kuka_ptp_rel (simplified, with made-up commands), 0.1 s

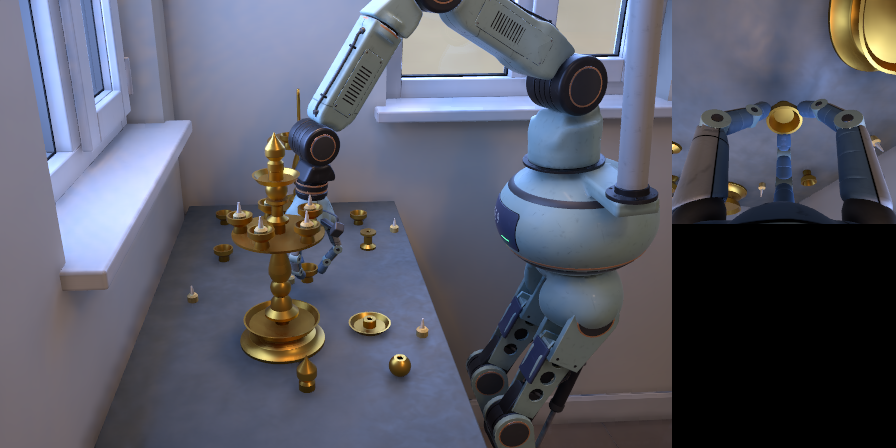R joints -19 47 94 -7 31 23, 520 171 62, 7 -2 -100, 100 2 7, 37, tips 0 -26 146, 23 13 146, -23 13 146. Torso joints 308. Base. Camera 525 1345 648, -5 -92 -39, -100 5 -1

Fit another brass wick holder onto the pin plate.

PTP_REL {A1 1.66, A2 -1.86, A3 0.36, A4 0.27, A5 1.55, A6 1.70}
GRIP(21.6)
